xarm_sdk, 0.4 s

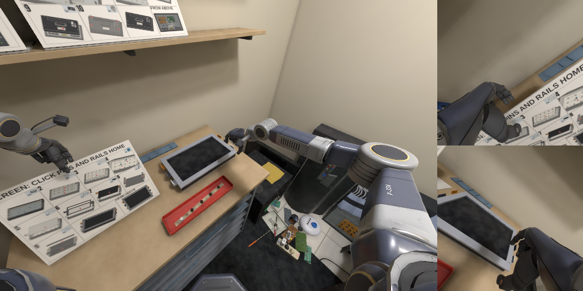R 653 -91 168, 13 10 -99, 78 60 16, 47, tips 15 4 123, 15 89 124, 6 44 74, -10 41 66, -21 39 59. L 472 532 269, -12 -9 -99, -77 -62 15, 50, tips 15 -14 124, 24 -79 125, 6 -79 125, -10 -40 66, -21 -40 60. Base. Camera 117 -1 675, 73 -2 -68, -3 -100 0
right.set_servo_cartesian([652.9, -90.7, 168.0, 170.7, 0.3, 127.6])
right.set_gripper_position(421)
right.move_thumb(15.2, 4.1, 123.3)
right.move_index(15.3, 89.3, 124.3)
right.move_middle(6.4, 43.9, 73.7)
right.move_ring(-10.1, 40.5, 66.0)
right.move_little(-21.1, 39.2, 59.3)
left.set_servo_cartesian([472.3, 532.4, 268.5, 171.6, 0.1, -51.1])
left.set_gripper_position(441)
left.move_thumb(14.7, -14.4, 124.1)
left.move_index(24.1, -79.5, 125.0)
left.move_middle(6.2, -79.0, 125.0)
left.move_ring(-9.7, -39.8, 65.9)
left.move_little(-21.4, -39.5, 59.6)
base.move(0.0, 0.0, 0.0)

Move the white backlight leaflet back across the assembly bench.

right.set_servo_cartesian([653.0, -90.6, 168.0, 170.7, 0.3, 127.6])
right.set_gripper_position(419)
right.move_thumb(15.2, 4.7, 123.1)
right.move_index(15.3, 89.2, 124.4)
right.move_middle(6.4, 43.9, 73.8)
right.move_ring(-10.1, 40.6, 66.2)
right.move_little(-21.5, 39.2, 58.6)
left.set_servo_cartesian([471.0, 530.4, 290.3, 176.5, 0.2, -51.0])
left.set_gripper_position(444)
left.move_thumb(14.8, -14.0, 124.0)
left.move_index(24.0, -79.6, 124.9)
left.move_middle(6.1, -79.2, 125.0)
left.move_ring(-9.7, -39.7, 65.8)
left.move_little(-20.8, -39.6, 58.9)
base.move(0.1, 0.0, 0.0)
